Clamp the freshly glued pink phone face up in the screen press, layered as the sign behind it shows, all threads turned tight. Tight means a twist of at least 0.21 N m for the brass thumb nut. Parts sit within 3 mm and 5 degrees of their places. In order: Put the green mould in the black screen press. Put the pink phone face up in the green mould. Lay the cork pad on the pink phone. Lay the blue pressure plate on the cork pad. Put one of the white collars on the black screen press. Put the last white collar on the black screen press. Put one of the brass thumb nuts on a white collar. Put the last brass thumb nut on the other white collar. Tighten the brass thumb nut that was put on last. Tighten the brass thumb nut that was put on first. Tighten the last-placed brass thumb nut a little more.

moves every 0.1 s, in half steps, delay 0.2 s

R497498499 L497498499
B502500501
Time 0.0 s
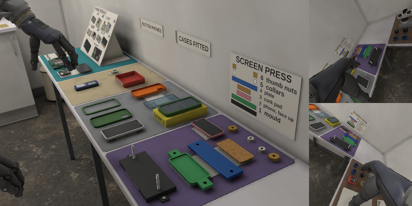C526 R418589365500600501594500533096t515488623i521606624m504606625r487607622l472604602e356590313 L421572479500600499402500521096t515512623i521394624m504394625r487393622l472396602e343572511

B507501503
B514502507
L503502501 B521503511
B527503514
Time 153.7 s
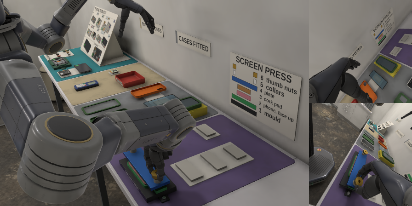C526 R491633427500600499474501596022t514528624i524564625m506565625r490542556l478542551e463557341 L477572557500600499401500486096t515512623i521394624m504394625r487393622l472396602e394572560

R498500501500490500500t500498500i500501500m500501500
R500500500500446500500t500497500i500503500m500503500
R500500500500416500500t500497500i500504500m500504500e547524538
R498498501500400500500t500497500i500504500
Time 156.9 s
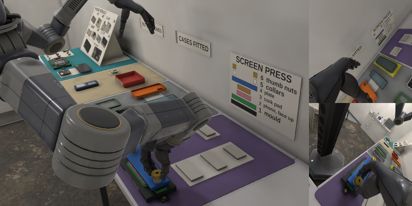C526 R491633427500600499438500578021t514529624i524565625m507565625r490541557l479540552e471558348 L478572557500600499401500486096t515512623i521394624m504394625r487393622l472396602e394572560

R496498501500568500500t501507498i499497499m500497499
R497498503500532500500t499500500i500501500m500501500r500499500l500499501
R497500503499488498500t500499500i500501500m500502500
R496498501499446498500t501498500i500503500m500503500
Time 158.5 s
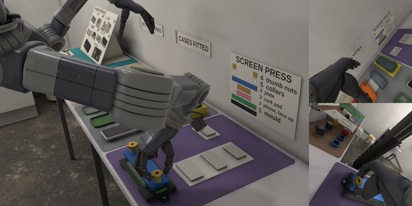C526 R491633427500600500408500461032t515523624i524570625m507571625r491539564l479539559e491553376 L477572557500600499401500486096t515512623i521394624m504394625r487393622l472396602e394572560

R497500499500432500500t500505500i500493500m500495500r500501501e510482539
R497500499499468498500i500491500r500501501
Ri500496500m500495500
R500500500500500500500t500504500i499501500m500495500
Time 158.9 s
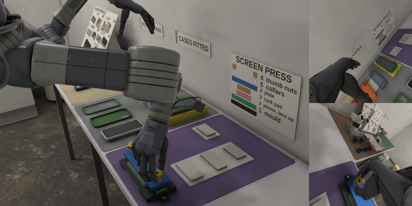C526 R491633428499600500453500412030t515524624i524569625m507570625r490539565l479539560e495548387 L477572557500600499401500486096t515512623i521394624m504394625r487393622l472396602e394572561

R500500500t500502500i499497500m500499500
Rt501506499i499494499m500498499r500500498l500500499
Rt501510497i499491498m499495498r500500497l501500497
R497500499500520500500t502518494i499488496m499491496r500500497
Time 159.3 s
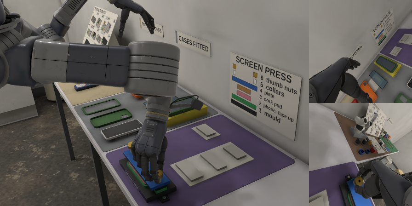C526 R491633427500600500457500410023t515528625i524567626m507566626r490540566l479539559e495547387 L477572557500600499401500486096t515512623i521394624m504394625r487393622l472396602e394572560

R497500499500556500500t503525490i498484494m499487494r500500497l501501497
R499500498500584500500t503518494i498488496m500492497r500500497e487524460
R497498499502600499500m500493498r500500497l500500498
R497498499502606499500t504517495r500500497l500500498e475520434
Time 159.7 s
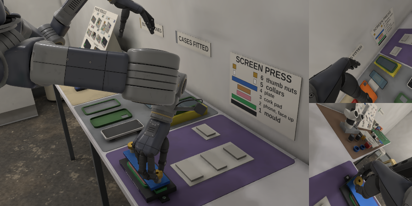C526 R491633427500600499433500426019t513530624i525565625m506564624r490540562l479540556e495549385 L477572557500600499401500486096t515512623i521394624m504394625r487393622l472396602e394572560

R497498499500606500500l500500498
R497498499500608500500i498489497r500501497l500501498e459522423
R497500499502608499500
R497498499502606499500e440516416
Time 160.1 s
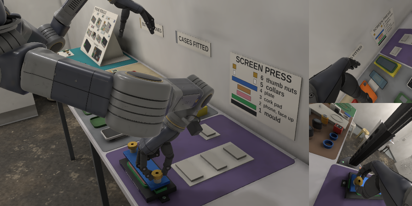C526 R491633427500600499400500497020t514529624i524565625m506564625r490540559l479540553e489554371 L477572557500600499401500486096t515512623i521394624m504394625r487393622l472396602e394572560

R497498499500608500500m500494497r500501499l500501499
R497500499500608500500e426506423
R498498501500608500500t504519494i498488496m500493497r499501499l500501499
R498498501500602500500t504522493i498487496m500492497r499501499e432490444
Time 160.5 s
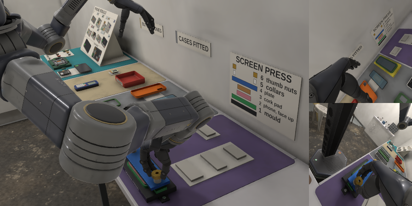C526 R491633427500600500431500572020t514529624i524565625m506564624r490541557l478541552e475558352 L477572557500600499401500486096t515512623i521394624m504394625r487393622l472396602e394572561

R498498501499594498500t505525491i497486495m500491496r500502499
R498498501502568499500t503513496i498493498m500495498r500501500
R496498501502532499500t501500500i500501500m499500500r500499501e491482490
R498498501500490500500t500498500i501502500m500502500
